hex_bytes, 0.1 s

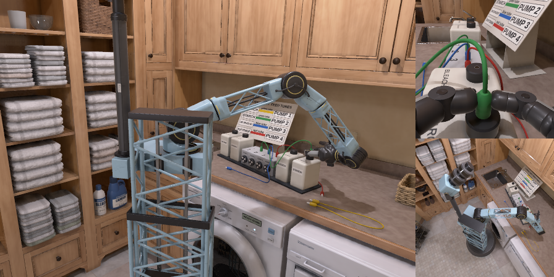R 567 501 1596, -46 17 87, 88 -1 47, 11, tips 0 -19 157, 30 95 176, 0 15 159, -30 94 177. Base. Camera 1669, 1 27 96, 100 -2 0

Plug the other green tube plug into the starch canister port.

7E2801806800800800FFF800800800800800800800800800800800800800800800
